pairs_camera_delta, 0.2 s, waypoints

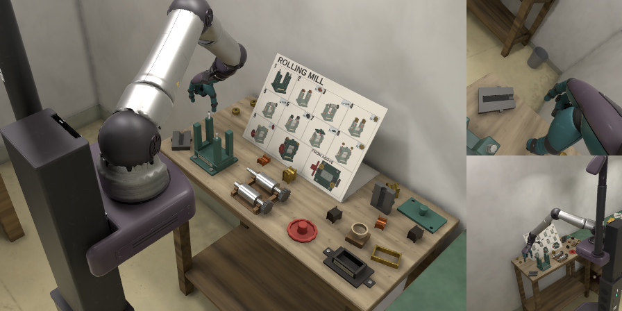R -98 -170 1676, 0 76 65, -80 -39 46, 49, tips 15 3 125, 15 91 125, 6 43 75, -10 40 66, -21 39 60. Base. Camera 1085, 0 -76 -65

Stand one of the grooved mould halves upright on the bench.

position x=-10 y=-5 z=+3 rotation rx=+0.4 ry=+9.2 rz=+8.2 grip=-1 thumb thumb_x=+0 thumb_y=+0 thumb_z=+0 index index_x=+0 index_y=+0 index_z=+0 middle middle_x=+0 middle_y=+0 middle_z=+0 ring ring_x=+0 ring_y=+0 ring_z=+0 little little_x=+0 little_y=+0 little_z=+0 | base forward=+0 left=+0 turn_left=+0.0
